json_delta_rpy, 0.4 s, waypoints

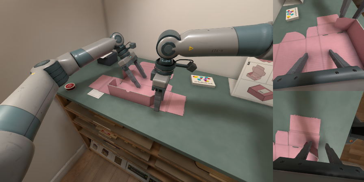R 511 -4 46, 1 -1 -100, -98 20 -1, 62. L 705 110 19, -12 -57 -81, -98 20 0, 95. Base. Head 12 40. Camera 136 18 423, 75 16 -65, 21 -98 0

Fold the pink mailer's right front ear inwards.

{"right": {"position": {"x": 21.5, "y": 32.8, "z": 11.2}, "rotation": {"roll": 0.5, "pitch": 0.9, "yaw": 0.0}, "grip": 0.42}, "left": {"position": {"x": -0.8, "y": -1.1, "z": -14.7}, "rotation": {"roll": 0.8, "pitch": 0.2, "yaw": 0.2}}, "base": {"forward": 0.0, "left": 0.1, "turn_left": 0.0}}
